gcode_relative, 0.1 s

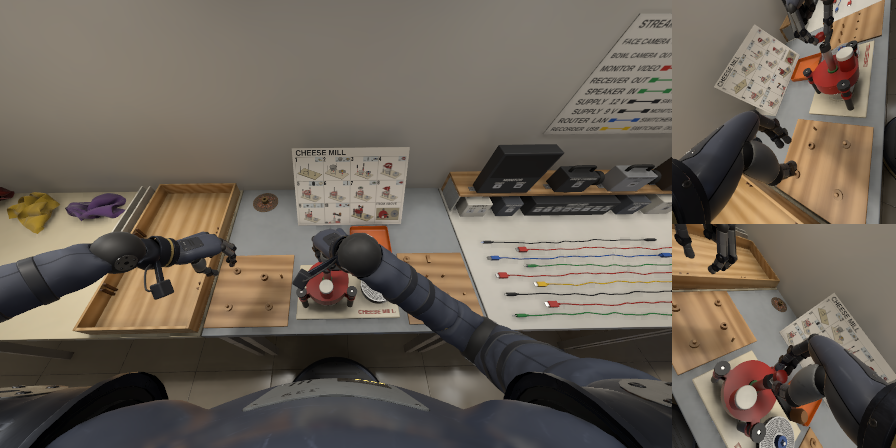R 392 26 1086, 0 0 -100, 87 49 1, 14, tips 15 32 124, 23 60 125, 6 61 125, -10 43 56, -22 42 51. L 384 295 1073, 1 0 -100, -71 70 -1, 27, tips 15 -26 125, 23 -68 125, 6 -68 125, -10 -40 66, -22 -39 60. Base. Head 0 54. Camera 123 0 1626, 58 0 -81, 0 -100 0

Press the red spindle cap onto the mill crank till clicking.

T1 G91 G1 X0.0 Y0.0 Z0.0 A0.0 B0.0 C0.0 S0.0
T2 G91 G1 X0.0 Y0.0 Z0.0 A0.0 B0.0 C0.0 S27.6
